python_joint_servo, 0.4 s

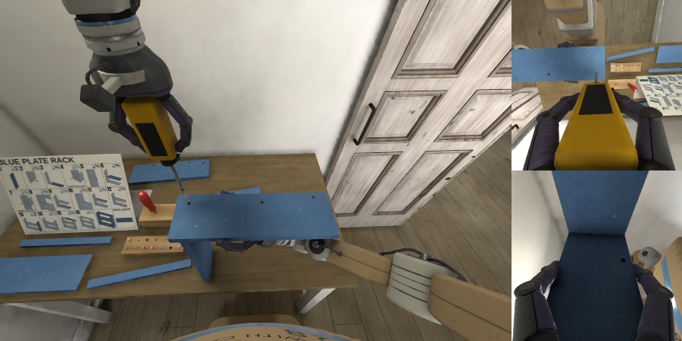R joints 29 8 -70 53 -2 74 -55, 330 60 327, -1 83 55, -100 -1 0, 103, tips 0 -61 146, 0 58 147. L joints 145 9 -121 95 -66 53 82, 362 144 522, -2 0 -100, -1 100 0, 35, tips 0 26 145, 0 -25 146. Torso joints 687. Base. Camera 94 -3 754, 66 -2 -75, -4 -100 0
right.servo_j([0.509, 0.142, -1.229, 0.927, -0.026, 1.288, -0.956])
right.gripper.move(0.103)
right.move_thumb(0.000, -0.061, 0.146)
right.move_index(0.000, 0.058, 0.147)
left.servo_j([2.529, 0.165, -2.108, 1.660, -1.153, 0.923, 1.434])
left.gripper.move(0.035)
left.move_thumb(0.000, 0.026, 0.145)
left.move_index(0.000, -0.025, 0.146)
torso.move(0.687)
base.move(0.000, 0.000, 0.000)

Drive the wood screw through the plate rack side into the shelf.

right.servo_j([0.510, 0.143, -1.229, 0.931, -0.026, 1.285, -0.957])
right.gripper.move(0.088)
right.move_thumb(0.000, -0.015, 0.142)
right.move_index(0.000, -0.008, 0.130)
left.servo_j([2.513, 0.169, -2.105, 1.668, -1.147, 0.904, 1.443])
left.gripper.move(0.020)
left.move_thumb(0.000, -0.011, 0.127)
left.move_index(0.000, 0.026, 0.112)
